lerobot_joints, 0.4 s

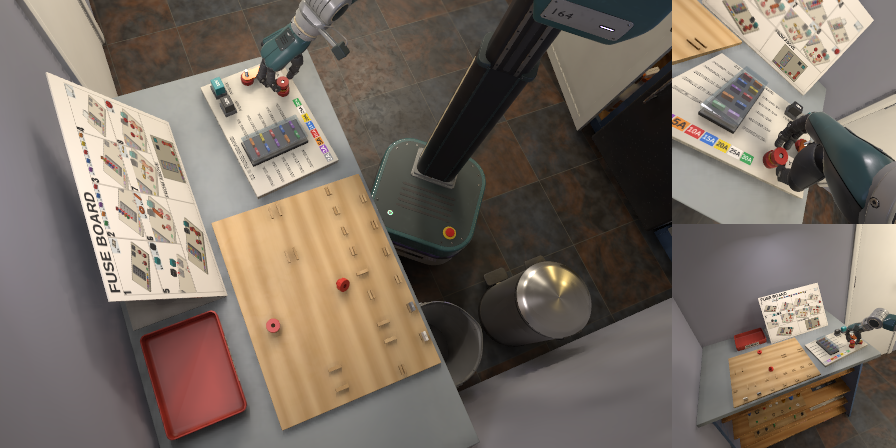R joints -49 14 46 123 27 -56 23, 188 -484 60, 0 0 -100, 70 -71 0, 25, tips 7 26 123, 26 63 125, 8 69 125, -10 42 56, -22 41 51. Torso joints 872. Base. Camera 796 -244 1045, -32 -2 -95, -31 95 8
{"j1.pos": -48.6, "j2.pos": 13.9, "j3.pos": 46.2, "j4.pos": 123.4, "j5.pos": 27.0, "j6.pos": -55.9, "j7.pos": 22.7, "grip.pos": 26, "thumb_x.pos": 6.9, "thumb_y.pos": 26.2, "thumb_z.pos": 122.9, "index_x.pos": 25.6, "index_y.pos": 63.5, "index_z.pos": 125.2, "middle_x.pos": 7.9, "middle_y.pos": 68.8, "middle_z.pos": 125.2, "ring_x.pos": -10.1, "ring_y.pos": 41.7, "ring_z.pos": 56.2, "little_x.pos": -22.0, "little_y.pos": 41.4, "little_z.pos": 50.8, "t1.pos": 872.1, "forward.pos": 0.0, "left.pos": 0.0, "turn_left.pos": 0.0}

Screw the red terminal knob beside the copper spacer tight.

{"j1.pos": -60.0, "j2.pos": 27.0, "j3.pos": 48.5, "j4.pos": 112.7, "j5.pos": 73.5, "j6.pos": -44.9, "j7.pos": -31.2, "grip.pos": 35, "thumb_x.pos": 13.7, "thumb_y.pos": 22.4, "thumb_z.pos": 124.2, "index_x.pos": 23.9, "index_y.pos": 70.7, "index_z.pos": 125.2, "middle_x.pos": 6.9, "middle_y.pos": 71.0, "middle_z.pos": 125.2, "ring_x.pos": -10.1, "ring_y.pos": 39.9, "ring_z.pos": 64.2, "little_x.pos": -21.6, "little_y.pos": 40.8, "little_z.pos": 56.3, "t1.pos": 871.8, "forward.pos": 0.0, "left.pos": 0.2, "turn_left.pos": 0.0}
